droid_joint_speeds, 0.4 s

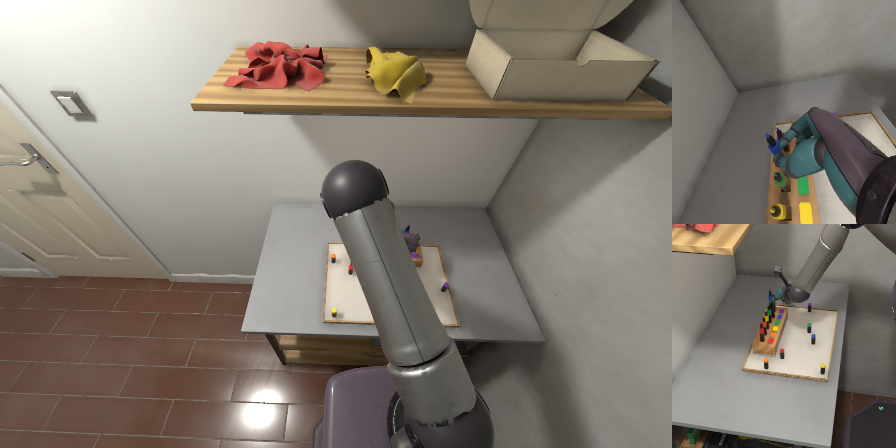R joints -28 57 -21 103 102 -36 33, 600 -66 148, 72 -16 -68, -28 -96 -7, 3, tips 15 34 124, 16 59 125, 6 45 63, -10 43 56, -22 41 51. Torso joints 786. Base. Camera 21 157 869, 65 2 -76, 3 -100 0

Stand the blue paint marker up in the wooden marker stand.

[-0.02, 0.07, -0.02, -0.03, 0.00, 0.03, 0.05, 1.00, 0.000, 0.000, 0.000, 0.000, 0.000, 0.000, 0.000, 0.000, 0.000, 0.000, 0.000, 0.000, 0.000, 0.000, 0.000, -0.002, 0.000, 0.000, 0.000]
